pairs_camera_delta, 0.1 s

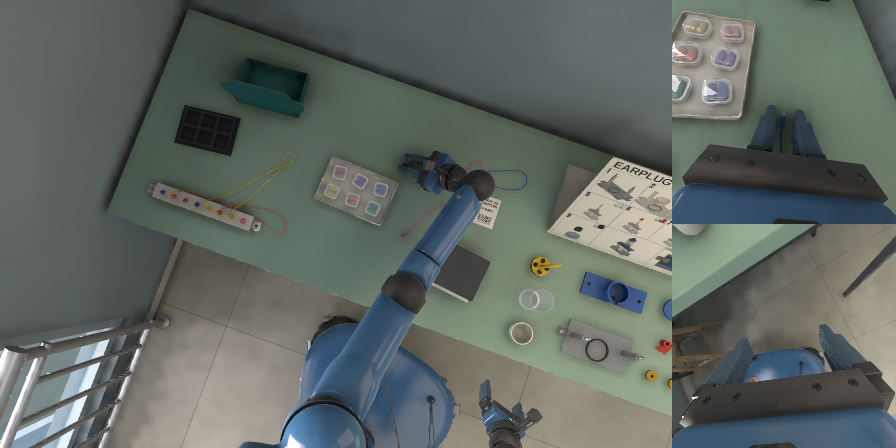R 432 454 1441, 22 -35 91, 80 59 4, 94. L 188 -158 1449, -66 -30 69, 49 -87 9, 26. Base. Camera 2245, 0 -10 -99

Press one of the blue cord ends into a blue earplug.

R: position x=+0 y=+0 z=+0 | L: position x=+0 y=+0 z=+1 rotation rx=+0.1 ry=-0.2 rz=+0.0 grip=-26 | base forward=+0 left=+0 turn_left=+0.0
